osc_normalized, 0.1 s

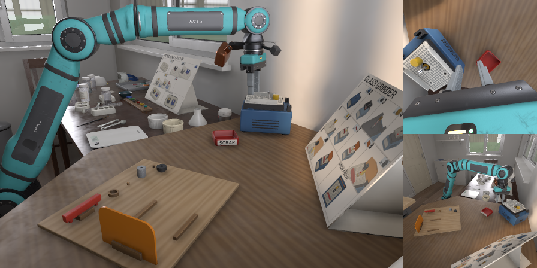R 839 318 187, 5 -2 -100, -34 -94 0, 35. Base. Camera 884 -707 414, -21 91 -36, 98 22 0

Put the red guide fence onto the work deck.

[-0.078, -0.131, -0.018, -0.002, 0.014, -0.087, 0.42, 0.000, 0.000, 0.000]
